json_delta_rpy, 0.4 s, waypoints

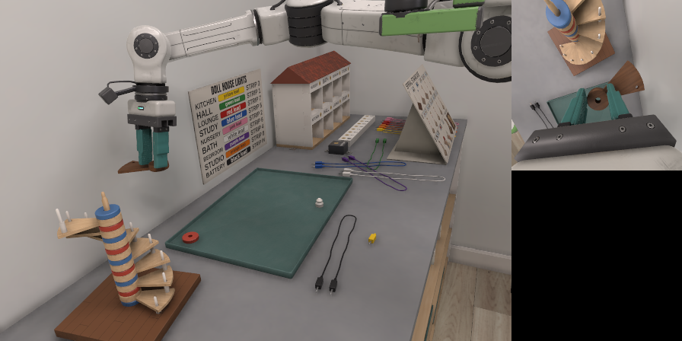R 931 169 254, 2 21 -98, 100 -9 0, 38. Base. Camera 351 672 509, 51 -77 -38, -85 -51 -10

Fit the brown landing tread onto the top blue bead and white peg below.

{"arm": {"position": {"x": -13.3, "y": 49.6, "z": 24.4}, "rotation": {"roll": 0.1, "pitch": 0.0, "yaw": 25.7}, "grip": 0.33}, "base": {"forward": 0.0, "left": -0.2, "turn_left": 0.0}}
